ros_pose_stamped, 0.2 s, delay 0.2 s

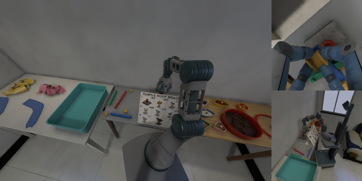R 492 -248 932, -7 -3 -100, 95 -32 -5, 25, tips 0 -21 156, 22 0 156, 0 22 157, -22 0 156. Base. Head -15 48. Camera 16 142 1553, 65 -17 -74, -26 -97 0
pose: {position: {x: 0.4919, y: -0.2480, z: 0.9324}, orientation: {x: -0.811, y: -0.584, z: 0.034, w: 0.008}}
gripper: {position: 0.0249}
thumb: {thumb_x: 0.0000, thumb_y: -0.0215, thumb_z: 0.1565}
index: {index_x: 0.0221, index_y: 0.0000, index_z: 0.1564}
middle: {middle_x: 0.0000, middle_y: 0.0225, middle_z: 0.1567}
ring: {ring_x: -0.0220, ring_y: 0.0000, ring_z: 0.1563}
base: {forward: 0.0000, left: 0.0000, turn_left: 0.000}
head: {pan: -0.263, tilt: 0.837}

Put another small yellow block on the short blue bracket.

pose: {position: {x: 0.4890, y: -0.2461, z: 0.9221}, orientation: {x: -0.808, y: -0.589, z: 0.017, w: 0.005}}
gripper: {position: 0.0103}
thumb: {thumb_x: 0.0000, thumb_y: -0.0113, thumb_z: 0.1513}
index: {index_x: 0.0060, index_y: 0.0000, index_z: 0.1489}
middle: {middle_x: 0.0000, middle_y: 0.0060, middle_z: 0.1484}
ring: {ring_x: -0.0067, ring_y: 0.0000, ring_z: 0.1488}
base: {forward: 0.0001, left: 0.0000, turn_left: 0.000}
